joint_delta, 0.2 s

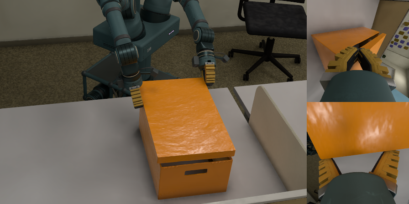R joints 60 33 19 64 -14 71 -86, 458 -650 196, 14 14 -98, 68 -73 -1, 87. L joints -50 81 -19 39 20 22 74, 646 -422 212, 52 -62 -59, 40 -43 81, 0. Torso joints 13. Camera 1230 -1840 1272, -40 68 -61, 84 54 5

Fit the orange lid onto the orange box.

R490504502499497494502499 L498510497479502510510501
